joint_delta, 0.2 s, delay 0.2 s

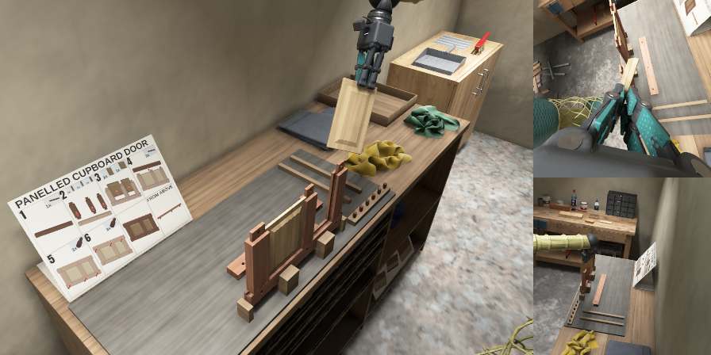R joints 143 35 39 91 -15 -67 -26, 755 -146 458, -8 55 -83, 73 -54 -43, 7. Torso joints 680. Base. Camera 487 867 918, 39 -69 -61, -87 -49 0

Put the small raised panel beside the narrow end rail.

R512402540462453454460498 B500500500
